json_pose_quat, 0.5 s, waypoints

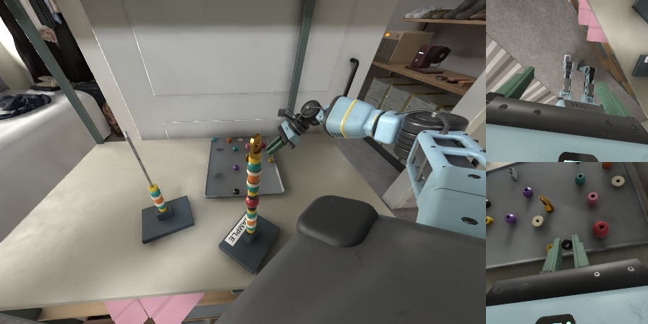R 531 -532 36, 42 53 -74, 79 -61 0, 19. L 318 180 287, 0 0 -100, 0 -100 0, 110. Base. Head -43 40. Camera 183 -58 461, 56 -52 -65, -68 -73 0
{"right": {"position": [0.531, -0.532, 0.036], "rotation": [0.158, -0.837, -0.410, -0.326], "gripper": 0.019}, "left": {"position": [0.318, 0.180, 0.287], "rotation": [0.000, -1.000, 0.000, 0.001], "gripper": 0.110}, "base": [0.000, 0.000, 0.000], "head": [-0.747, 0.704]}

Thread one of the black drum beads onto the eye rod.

{"right": {"position": [0.531, -0.469, 0.119], "rotation": [0.170, -0.820, -0.439, -0.325], "gripper": 0.013}, "left": {"position": [0.318, 0.181, 0.287]}, "head": [-0.744, 0.704]}
